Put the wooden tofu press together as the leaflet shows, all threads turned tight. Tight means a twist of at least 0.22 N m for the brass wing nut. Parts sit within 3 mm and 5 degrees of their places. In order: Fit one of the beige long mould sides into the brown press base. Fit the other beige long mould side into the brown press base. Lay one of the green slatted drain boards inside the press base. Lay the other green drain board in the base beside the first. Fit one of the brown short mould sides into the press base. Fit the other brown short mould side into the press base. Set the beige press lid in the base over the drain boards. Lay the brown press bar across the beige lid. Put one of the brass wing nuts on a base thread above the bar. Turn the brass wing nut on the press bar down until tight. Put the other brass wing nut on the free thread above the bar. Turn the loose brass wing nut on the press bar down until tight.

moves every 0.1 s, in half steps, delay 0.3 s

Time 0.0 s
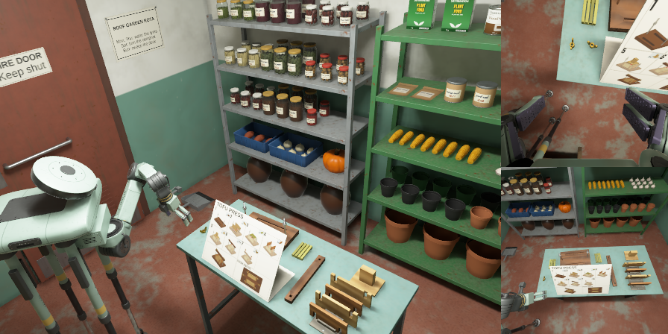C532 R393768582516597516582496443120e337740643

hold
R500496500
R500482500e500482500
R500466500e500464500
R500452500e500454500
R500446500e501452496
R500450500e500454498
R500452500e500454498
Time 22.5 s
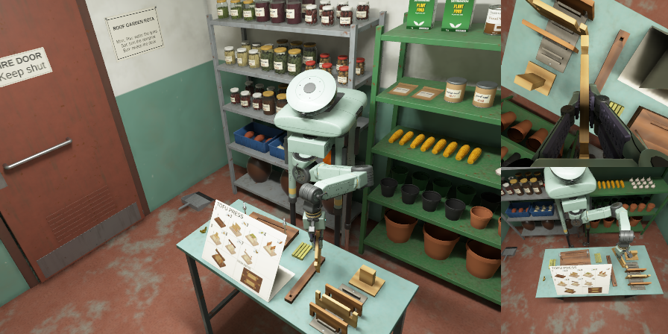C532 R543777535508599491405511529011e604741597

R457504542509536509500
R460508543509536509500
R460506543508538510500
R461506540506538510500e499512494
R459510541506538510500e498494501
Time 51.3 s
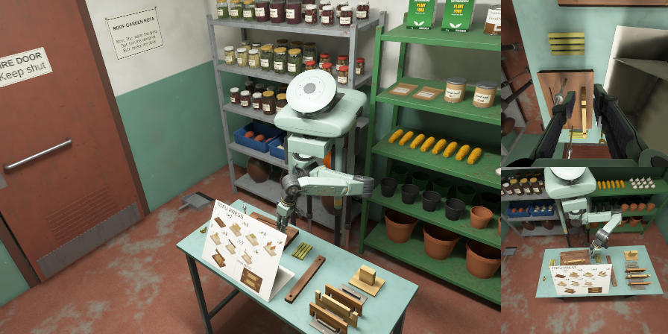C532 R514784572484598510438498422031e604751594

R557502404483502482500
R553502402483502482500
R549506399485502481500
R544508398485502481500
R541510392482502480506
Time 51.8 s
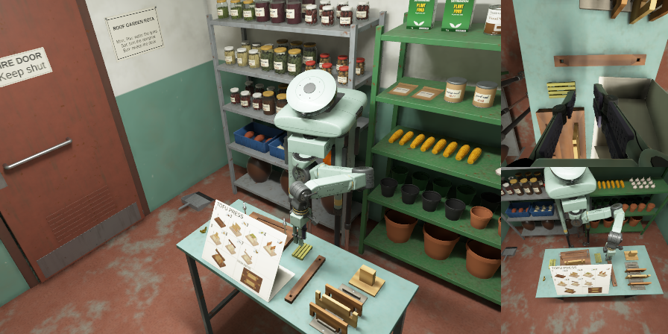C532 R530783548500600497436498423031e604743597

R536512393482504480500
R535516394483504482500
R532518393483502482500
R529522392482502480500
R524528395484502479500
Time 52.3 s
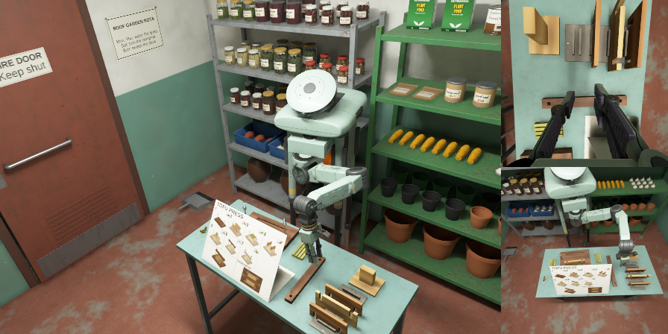C532 R541784524515598486435499424033e596740592

R521532399485502481500
R519536416489502488500
R518536437492502493500
R512524464494502497500
hold
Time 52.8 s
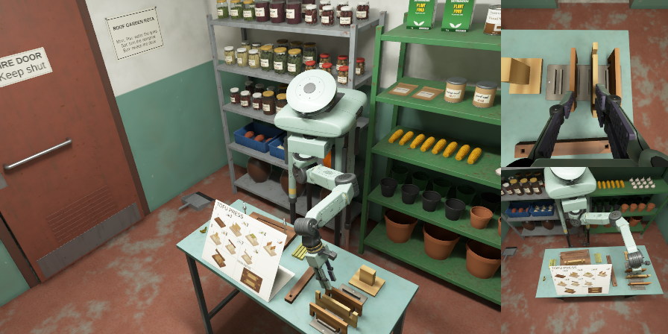C532 R549789496531591474433501425037e582744584

hold
hold
hold
hold
hold
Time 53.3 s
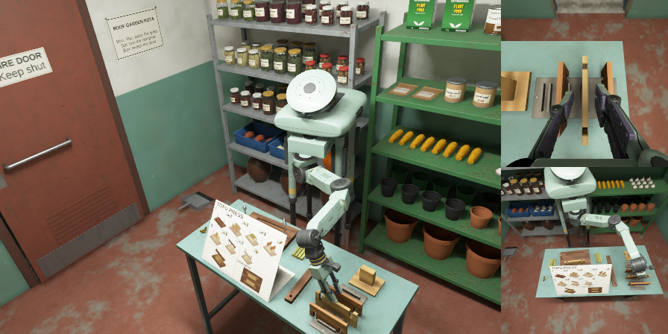C532 R552795485535589469433500426037e579747581

R497502499
hold
R500502500
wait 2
R500518500
R501538502
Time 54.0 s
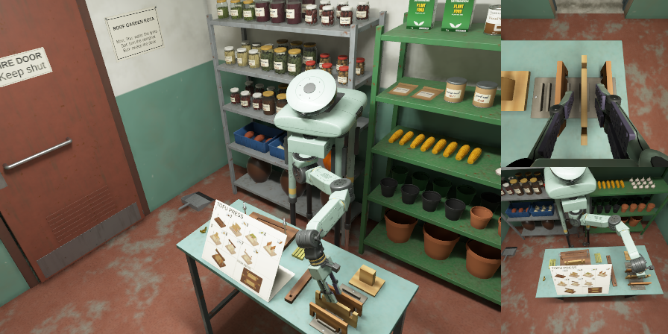C532 R552795485535588469433500426037e579747581

R501550502
R500548500
R500546500
R500540500
R500526500
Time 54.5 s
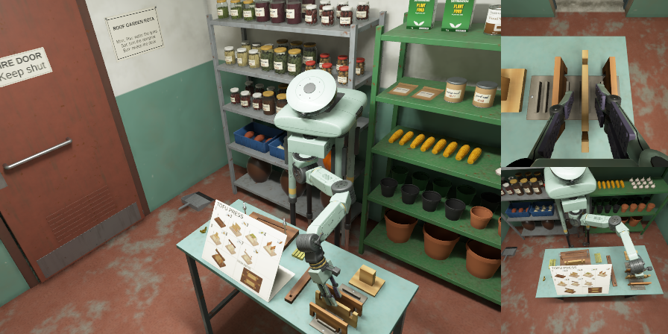C532 R552802485535588469433500426037e580750581

hold
hold
R500498500500498500464
hold
hold
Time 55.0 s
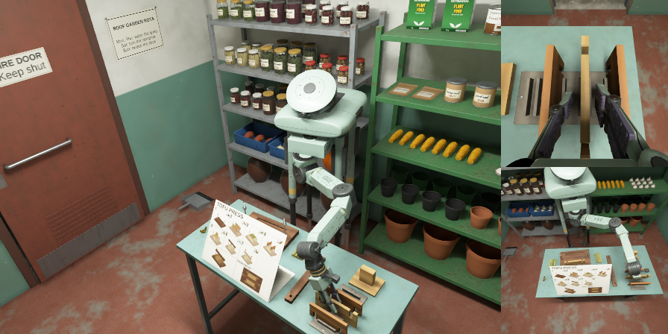C532 R552810485535588469433500426037e581754580

hold
hold
hold
hold
hold
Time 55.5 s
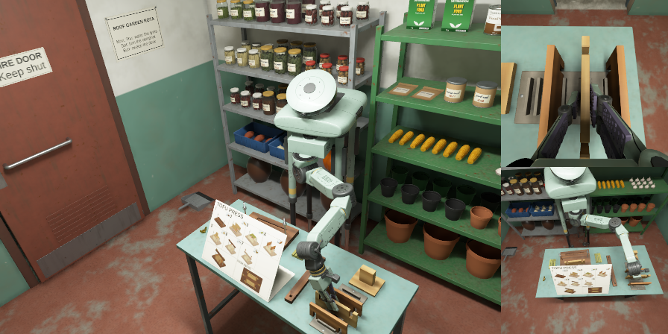C532 R552810485535588469433500426013e580754580

hold
hold
hold
hold
hold
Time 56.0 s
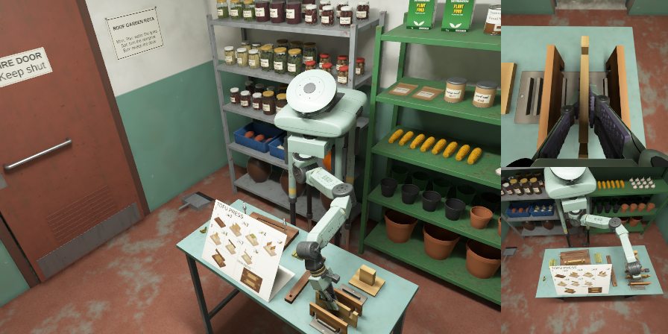C532 R552810485535588469433500426012e580754580

R503498501
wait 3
R501468502
R500436504502504499500
R500418512508514498500
R500424521515524498500
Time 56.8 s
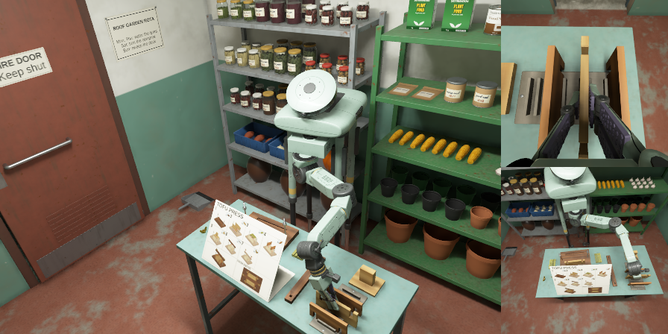C532 R553809485535588469433500425011e581754580

R500428530520532498500
R501430538520534498500
R501436547518534499500
R500444553519534501500
R499448556519534501500
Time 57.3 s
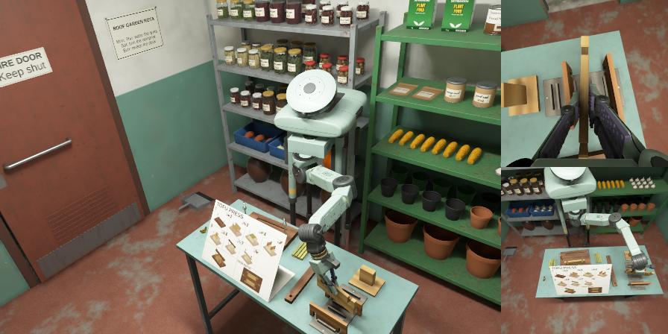C532 R553790490531591472421508440011e581745583

R497450561519536501500
R495454565517536502500
R493458566517534502500e530486525
R491462567517536502500
R491466567515536503500
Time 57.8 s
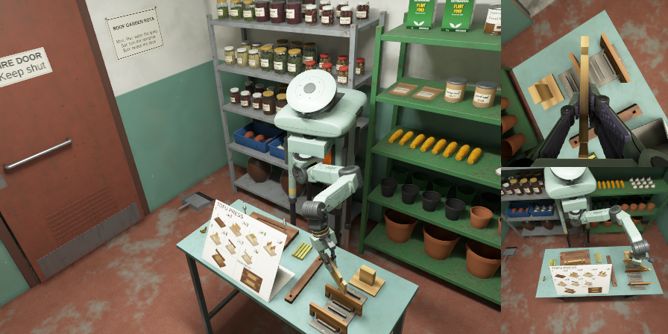C532 R552775505522595478406515470011e589736590

R490468568515536503500
R487468571514536504500
R484472571515536506500
R484474573515536506500
R483476572515536506500
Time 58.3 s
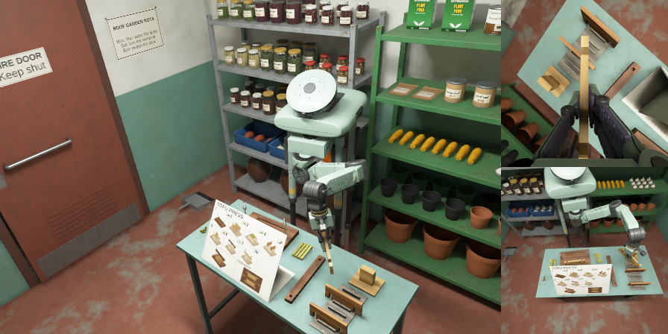C532 R550765523514598485401515504011e597733597

R481478573512536505500
R477482574511536508500
R476484573511536508500
R475486574511538508500
R474488572509538509500e516502516
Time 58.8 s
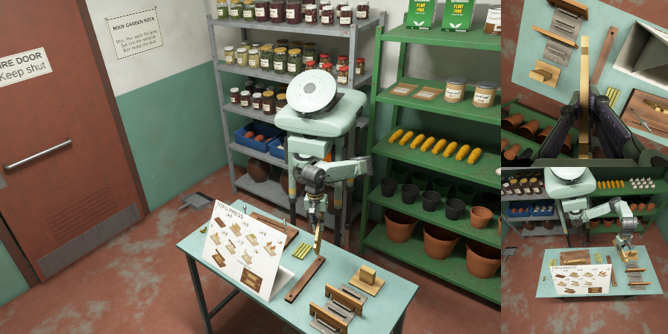C532 R546759542506599492408509538011e604731603

R472492573509536509500e515492523
R469492572508536510500e514498517
R467496571509538511500e512510505
R467500571509538511500e511522496
R466502570507536512500
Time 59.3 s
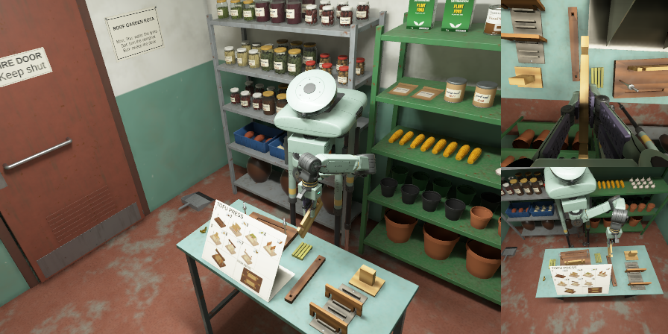C532 R539756561498600499425499567011e608732607

R462504572505536513500
R461508570505536513500e507506505
R460512568504538511500e507498508
R459514566504538511500e503510496
R456518566503538514500
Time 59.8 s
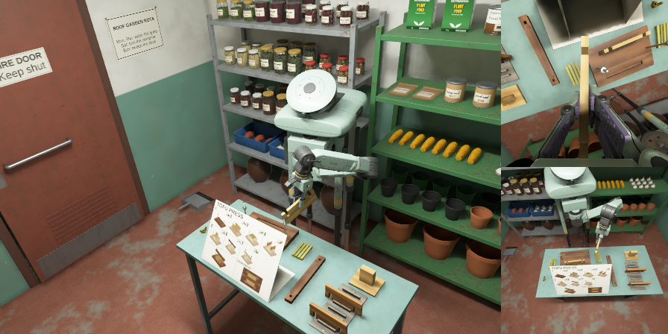C532 R531755578490599505450490586011e611736607

R457522563503536517500
R456528561503536517500
R457532558502536515500
R457536554502536515500
R458542551500536516500
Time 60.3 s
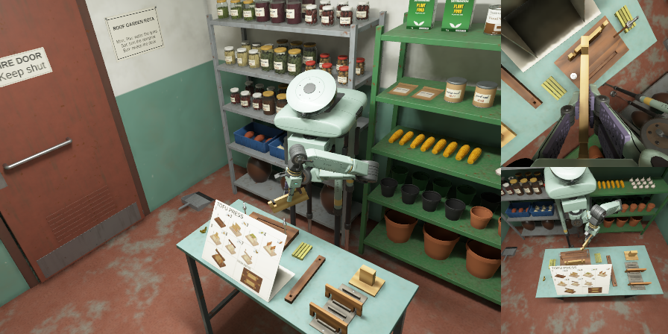C532 R520760597480597513486484598011e611740605

R460548547498536517500
R464552543498534517500
R466556537498534517500
R470560533496534518500
R473564526495534519500
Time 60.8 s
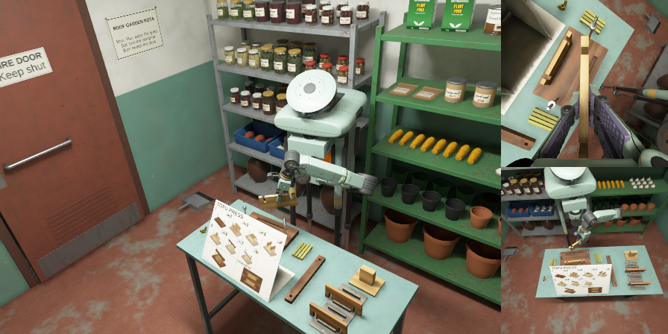C532 R509772611472594520521486597011e607752597

R478568522495534519500
R484572516496530518500
R490574510496522514500e507576512
R494570506496514509500
R497544504
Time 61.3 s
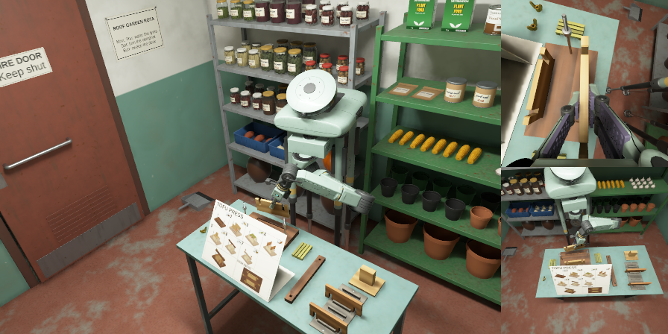C532 R502789618464590527551495586011e604772591

R499516503498502501500
hold
hold
R499508498
R496516497501502497500
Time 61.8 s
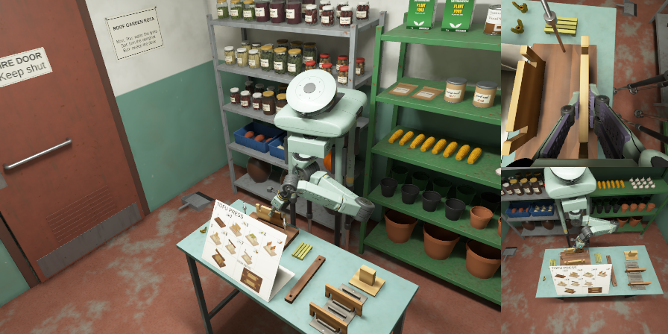C532 R500801620462588528559500581011e605786594

R497518499
R497518499
R500514500
R500514500
R500514500
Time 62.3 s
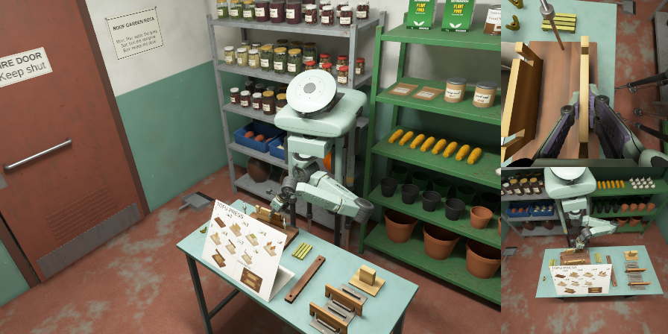C532 R500803619463588529560499580011e604786593

R500514500
R501510502500500500500
hold
hold
R500502500502500499519
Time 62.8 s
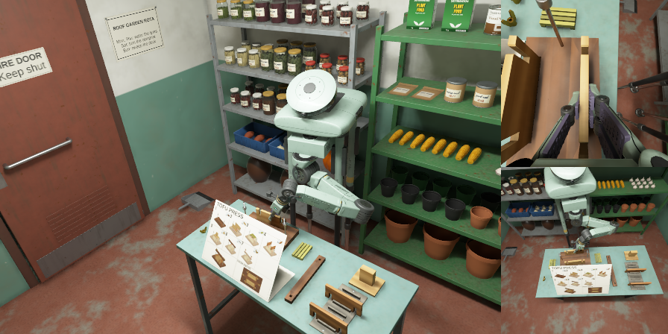C532 R500807619463588528560500580011e605789594

hold
hold
hold
hold
hold
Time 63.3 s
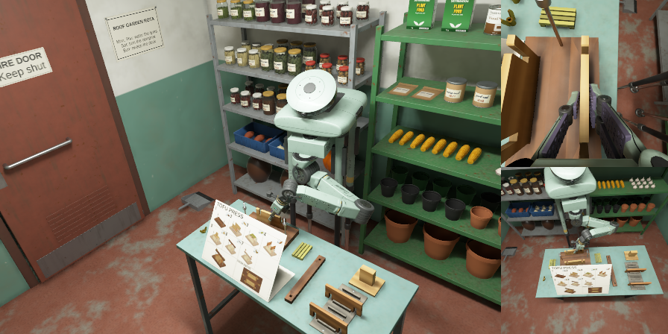C532 R500808619463588529560499580020e605789595

hold
hold
R500472500
R502446499
R511438499501496497500
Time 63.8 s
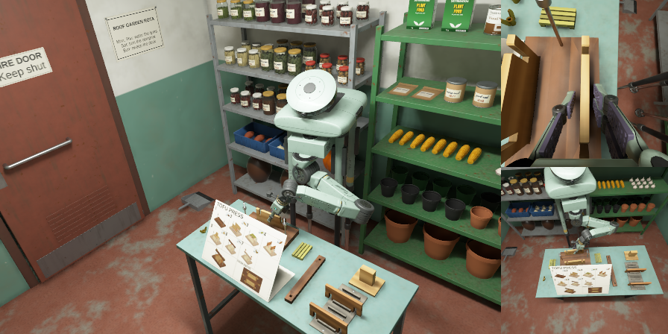C532 R500807619463588529560499580031e605789595

R520444495502490495500
R534464490503482489500
R546482484505474484500
R554494481506468483500
R555496479506466483500
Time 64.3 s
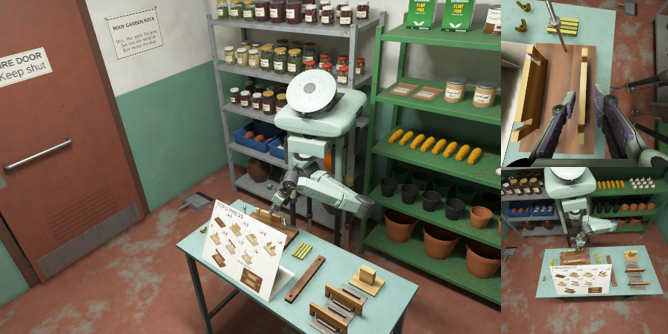C532 R503795619464589527556497583031e605781593

R555500479505468481500
R551502476504468482500
R550504474504466482500
R550506474503466485540
R551508472503466485540
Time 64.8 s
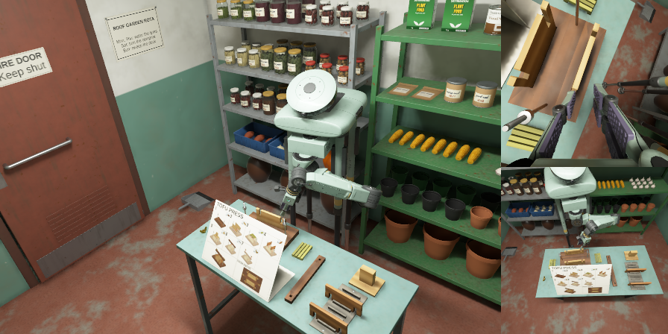C532 R515793614470593523532487594031e616774602

R547508469500466484540
R545510466500466484540
R544512464500466484537
R540514461501466486500
R537516459498466485500
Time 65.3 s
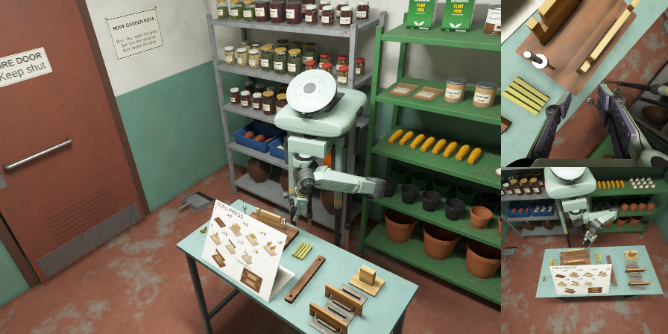C532 R529795606479596516496483598049e624769613

R528518457497466486500
R522520453497464486500
R516524450498464488500
R508524449496464489500
R498524451496466489500
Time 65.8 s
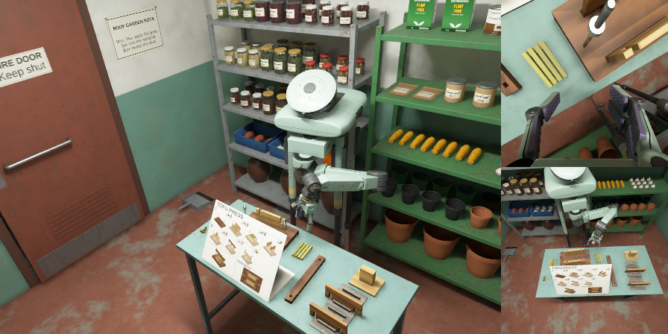C532 R538800595487599510464486592082e628764619

R490524453494466490500
R483526452494464490500
R477524455494466490500
R474522457493472492500
R472520463494478494500
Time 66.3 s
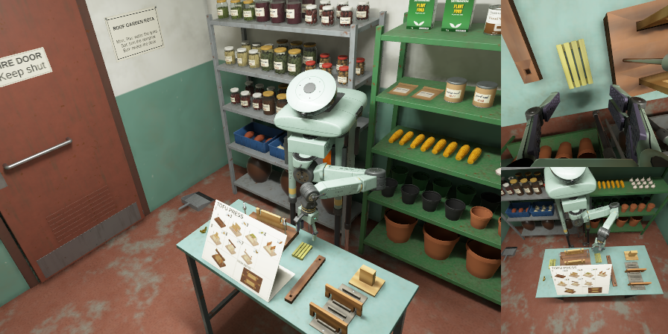C532 R539806582495600505435493576082e625759615

R483514478496486497500
hold
R499500498
hold
R498504501
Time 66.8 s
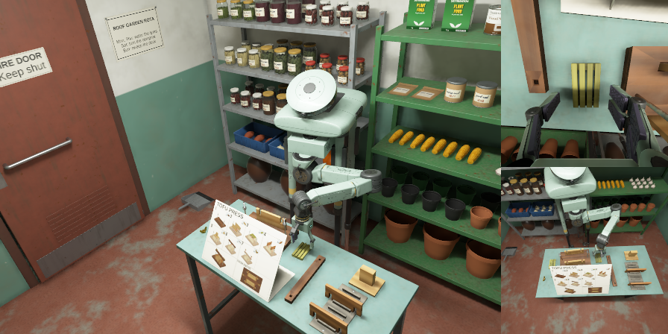C532 R533811573500600501421500561082e617755606

R495522498
R491542496499500498500
R491550496
R497546499
R501530502
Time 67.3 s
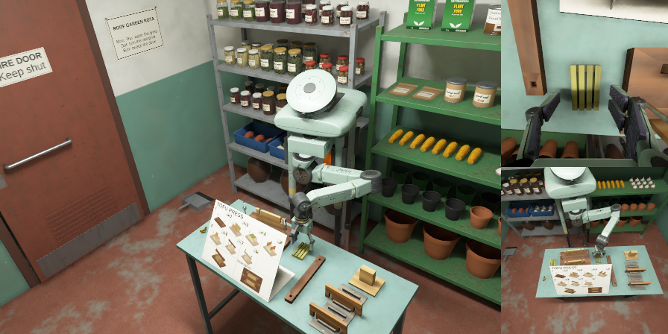C532 R532814573500600500421500561082e617755605

hold
hold
hold
R500500500500500500460
R500500500500500500460
R500500500500500500460
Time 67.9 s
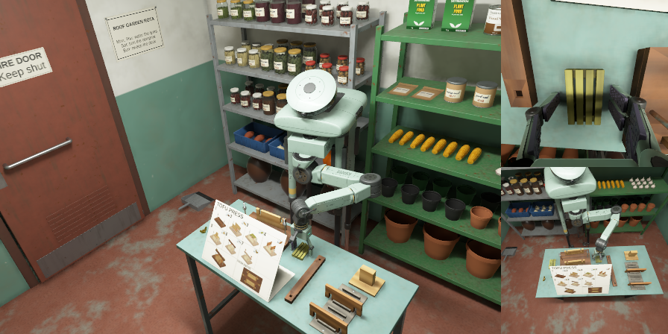C532 R532822573501600500421501561082e616759604

R500500500500500500460
R500500500500500500460
R500500500500500500460
R500500500500500500490
R500500500500500500490
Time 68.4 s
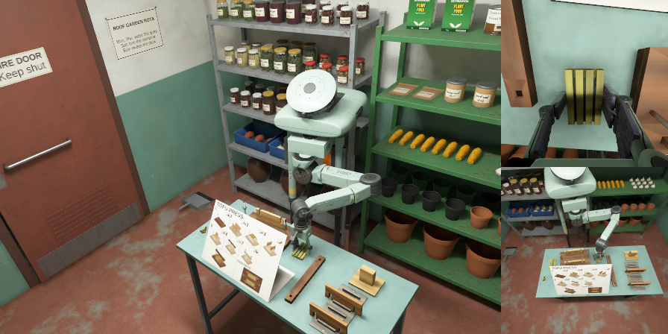C532 R532822573501600500421501561058e616759604

R500500500500500500490
hold
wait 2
R500468500
R500434500
R497406502
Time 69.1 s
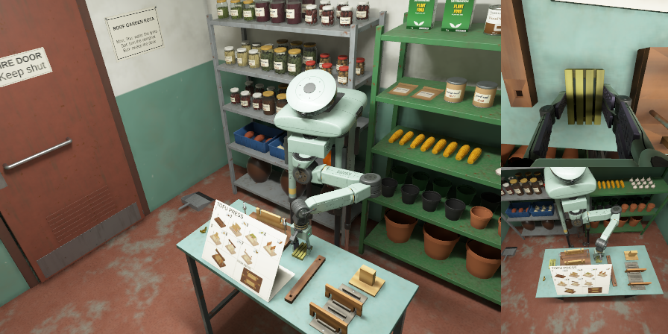C532 R532822573501600500421501561057e616759604

R493398504
R488390507
R486392512
R478392519
R471396523
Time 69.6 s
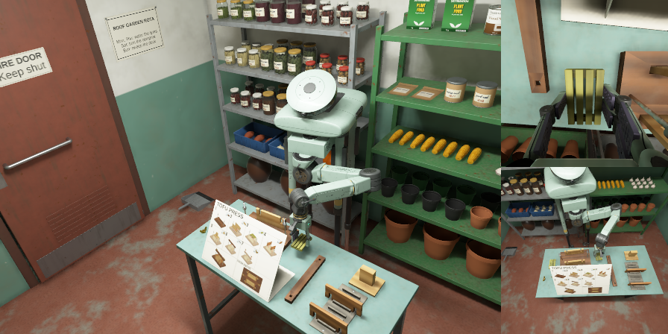C532 R531805573500600500421501561057e615750605

R462404530
R453414540
R440428552
R428450561e444460478
R424484565e439490456
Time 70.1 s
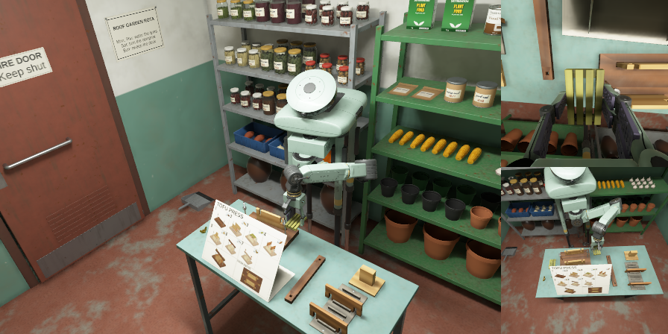C532 R525778578501600500421501561057e609736605

R421512567e437504448
R428544561e438524443
R437566556e444528449
R451584543
R465590531e466538464
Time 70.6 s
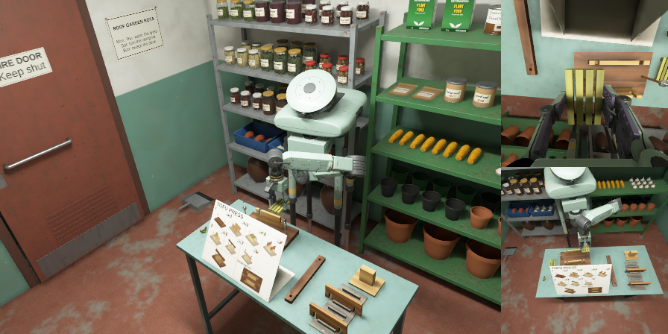C532 R509767592501600499421501561057e594728597

R478584519e476560461
R489570509e489552472
R497542504
hold
hold
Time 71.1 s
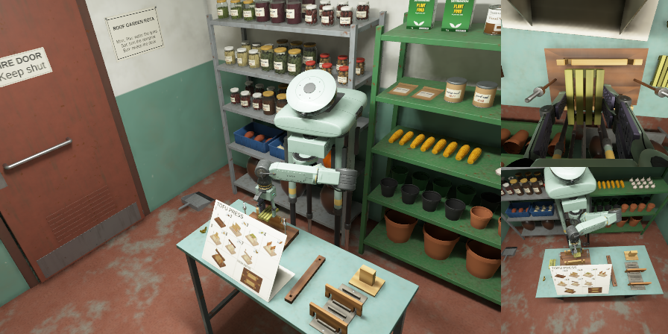C532 R495788605501600500421501561057e582737586

hold
R501506497
R502512495
R502516495
R501516497501500502500
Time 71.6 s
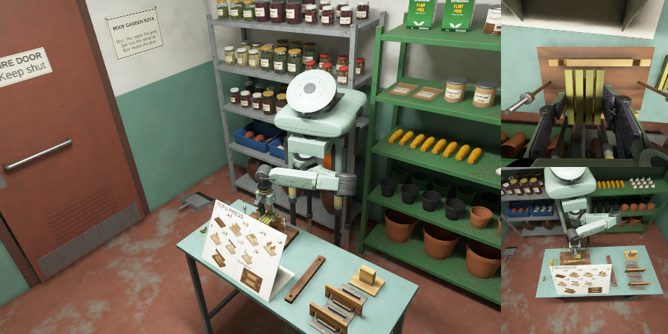C532 R494794605501600500421501561057e582740584

R500516500
R500518500
R500524500
R501536502
R501546502
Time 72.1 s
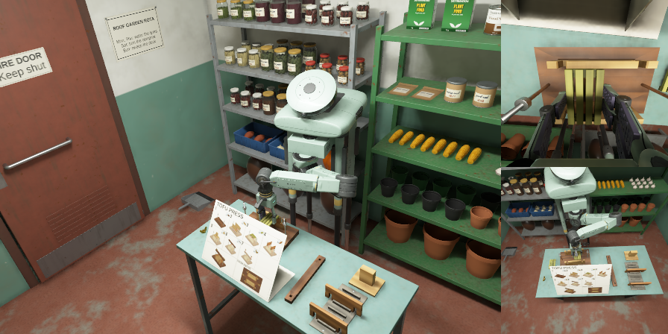C532 R495797604500600500421500561057e583743584

R500548500
R500544500
R501542502
R500540500
R500536500
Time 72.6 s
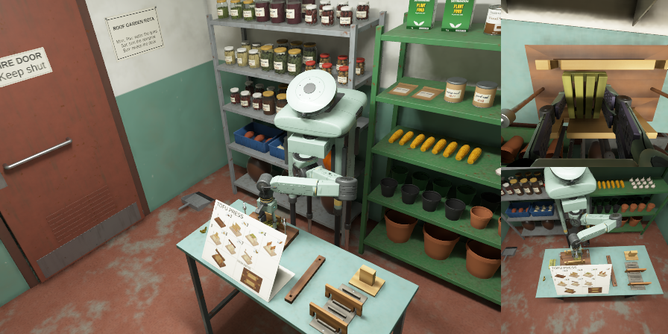C532 R495806604500600500421500561057e583746583

R501526502
hold
hold
hold
hold
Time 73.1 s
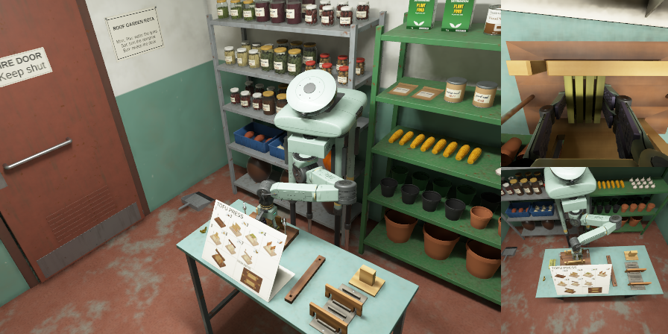C532 R495815604500600501421500561057e582750582

R500504500498500501515
hold
R500500500
hold
hold
